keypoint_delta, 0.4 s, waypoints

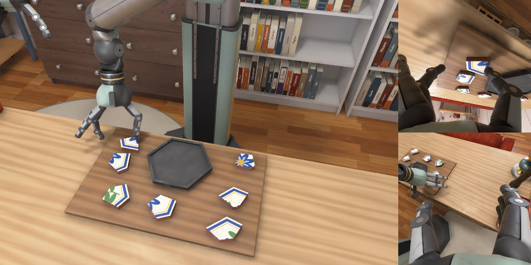R -487 423 797, 20 64 -74, -97 0 -26, 126, tips 0 -75 145, 23 74 147, 0 74 147, -23 74 147. L -229 640 650, -1 93 -36, 99 5 12, 77, tips 0 49 145, 23 -102 129, 0 -46 147, -23 -102 129. Base. Camera 693, 0 70 71, 100 0 0

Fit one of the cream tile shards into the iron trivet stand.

R500500500i500500500m500500500r500500500 L512499493502500504503499497t500500500i500500500m500500500r500500500 B500500500
